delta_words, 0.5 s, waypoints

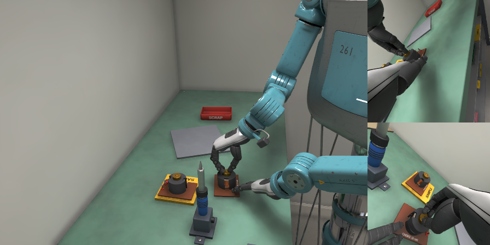R 92 520 730, -1 100 -1, -95 -1 32, 7, tips 11 36 123, 21 56 124, 4 60 125. L 182 590 615, 0 100 -2, 59 -2 -81, 29, tips 56 -104 74, 27 -143 97, 4 -153 102. Base. Camera 587, -3 44 90, 100 7 0

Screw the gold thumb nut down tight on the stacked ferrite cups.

R right 1 up 4 away 1 ccw 1 tipright 1 open 15t505492502i500510501m500505500 L right 5 down 10 near 5 tipnear 3 tipright 3 close 15t500500500i500500501m500519517 B500500500
